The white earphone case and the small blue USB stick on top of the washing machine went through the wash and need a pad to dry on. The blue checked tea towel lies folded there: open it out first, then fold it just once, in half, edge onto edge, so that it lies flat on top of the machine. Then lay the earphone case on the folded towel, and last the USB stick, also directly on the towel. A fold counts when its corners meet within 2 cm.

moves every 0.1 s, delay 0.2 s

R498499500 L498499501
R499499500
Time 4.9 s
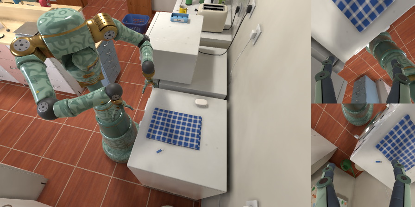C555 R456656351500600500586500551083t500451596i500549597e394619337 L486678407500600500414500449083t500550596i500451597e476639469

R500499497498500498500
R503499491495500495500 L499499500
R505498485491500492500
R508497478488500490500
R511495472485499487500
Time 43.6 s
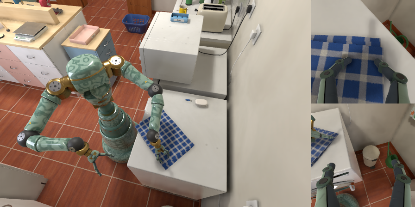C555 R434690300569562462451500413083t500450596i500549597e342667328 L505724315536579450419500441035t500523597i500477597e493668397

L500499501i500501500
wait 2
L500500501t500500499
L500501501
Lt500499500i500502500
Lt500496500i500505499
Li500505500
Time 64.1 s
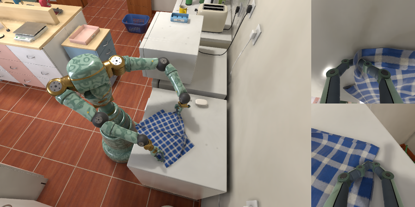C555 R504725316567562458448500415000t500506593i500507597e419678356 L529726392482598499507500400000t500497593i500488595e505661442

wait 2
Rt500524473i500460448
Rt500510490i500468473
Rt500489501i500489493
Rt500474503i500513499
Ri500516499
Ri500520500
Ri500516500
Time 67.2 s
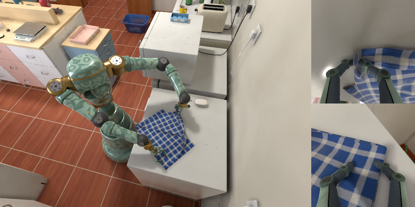C555 R504725316567562458448499415030t500480596i500521597e419678356 L529726392482598499507500400000t500497593i500488595e505661442

R496499502495500503500
R496500501497500502500i500500499
R496500501i500499500
hold
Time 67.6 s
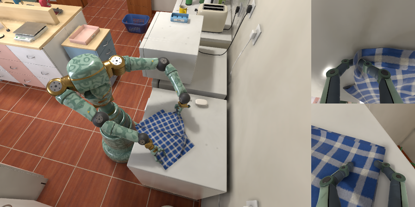C555 R504725316564561454447491415031t500480596i500522597e419678357 L529726392482598499507500400000t500497593i500488595e505661442

Rt500499500i500499500
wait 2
R496500501500500500500
R496500502501500499500
R496501502
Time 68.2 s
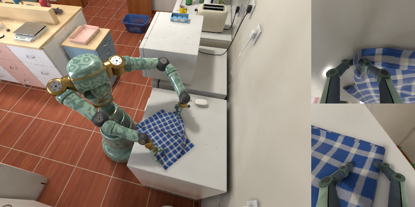C555 R504725316564561454447491416030t500479596i500520597e420678357 L529726392482598499507500400000t500497593i500488595e505661442

Rt500500501
R496500501t500504500i500495500
hold
R496501501t500505500i500495500
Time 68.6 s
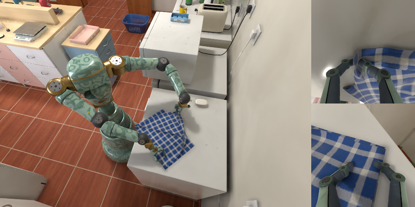C555 R503725316565561454447493416030t500480596i500520597e419678356 L529726392482598499507500400000t500497593i500488595e505661442

Rt500505500i500495500
Ri500495500
Rt500505500i500495500
R496500500t500505500i500495500
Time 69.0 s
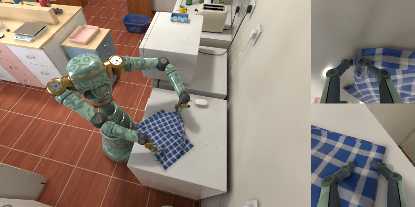C555 R503725316565561454447493415022t500483596i500516597e418679356 L529726392482598499507500400000t500497593i500488595e505661442

Rt500505500i500494500
Rt500506500i500494500
Rt500506500i500494500
Rt500506499i500493499
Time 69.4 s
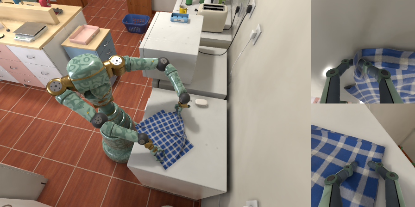C555 R503725316565561454447493415014t500486597i500511597e418679355 L529726392482598499507500400000t500497593i500488595e505661442

R497501500t500507499i500493499
Rt500507499i500493499
Rt500503499i500493499
R496500500t500499499i500494499
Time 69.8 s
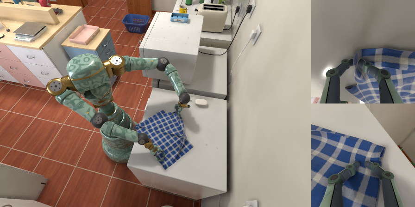C555 R503725316565561454447493415005t500490597i500506598e418679356 L529726392482598499507500400000t500497593i500488595e505661442

Rt500507496i500489494
R497500501t500523486i500472475
Rt500532472i500467452
Rt500532467i500467445
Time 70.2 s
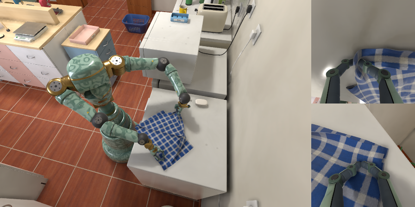C555 R503725316564561454447492416000t500492596i500500597e418679356 L529726392482598499507500400000t500497593i500488595e505661442

hold
R497500501t500530469
Rt500527473
hold
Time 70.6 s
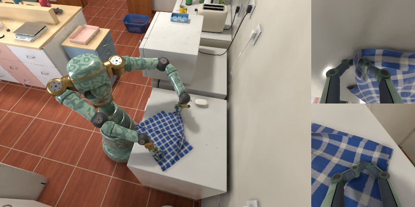C555 R503726316564561454447492416000t500499592i500501596e419679356 L529726392482598499507500400000t500497593i500488595e505661442

hold
R496496501501501499500
R495493501503501498500t500526474i500466446
R494491500503501497500t500518485i500469464
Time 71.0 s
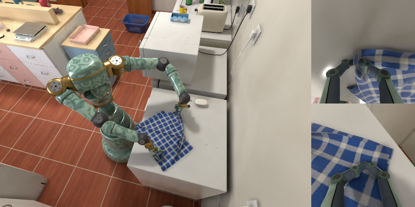C555 R503726316564561454447492416000t500499592i500501596e419679356 L529726392482598499507500400000t500497593i500488595e505661442

R495491501502501497500t500498500i500486487
R495494501t500479504i500513500
R496496500t500477504i500524501
R497497500i500523502
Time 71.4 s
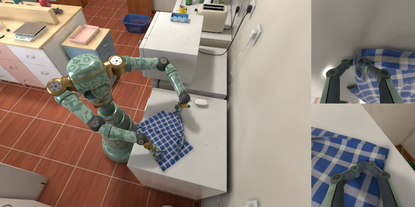C555 R502723316566561455445497416000t500498592i500501596e415679351 L529726392482598499507500400000t500497593i500488595e505661442

R497497500
hold
hold
hold
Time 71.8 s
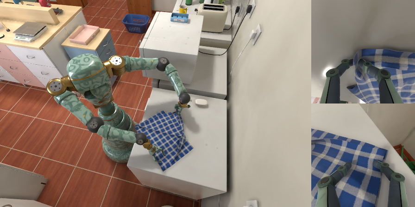C555 R502722316566561455445497416035t500476596i500522597e413679349 L529726392482598499507500400000t500497593i500488595e505661442

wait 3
R497499501
hold
hold
R497498501
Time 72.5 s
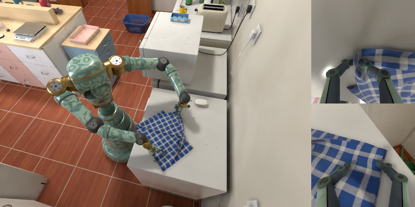C555 R501722316566561455445497416038t500475596i500524597e413679349 L529726392482598499507500400000t500497593i500488595e505661442

hold
R498499501
R499502501
R500503502
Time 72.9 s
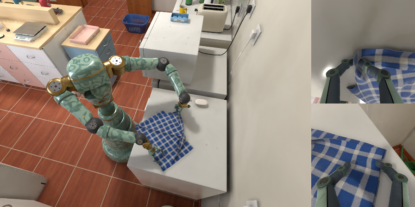C555 R501722316566561455445497416038t500475596i500524597e413680349 L529726392482598499507500400000t500497593i500488595e505661442

R500504502
R501504502
R501503502
R500501501
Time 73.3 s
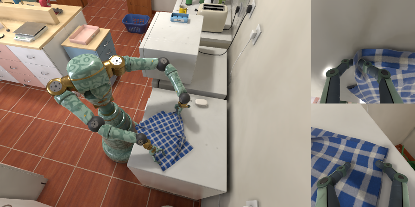C555 R502724316566561455445498416038t500475596i500524597e414680351 L529726392482598499507500400000t500497593i500488595e505661442

R498500501501500499500
hold
R497500501
Rt500505500i500495500
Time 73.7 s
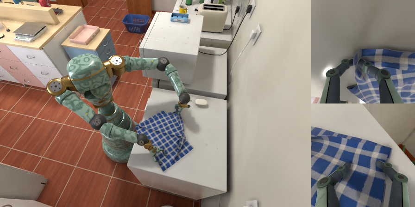C555 R503725316566560456445498416038t500475596i500524597e417679354 L529726392482598499507500400000t500497593i500488595e505661442

R498500501
Rt500505500
R497501502t500516495i500477492
R497501501500500500500t500530485i500460475
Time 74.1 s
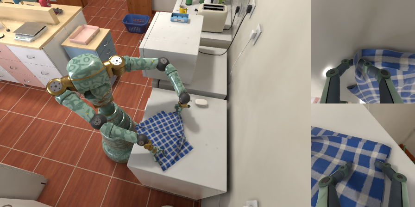C555 R503725316566560456446498416033t500478596i500522596e417679354 L529726392482598499507500400000t500497593i500488595e505661442

Rt500533478i500458464
R497499501t500520488i500475482
Rt500513495i500483492
R497500501t500507499i500491498
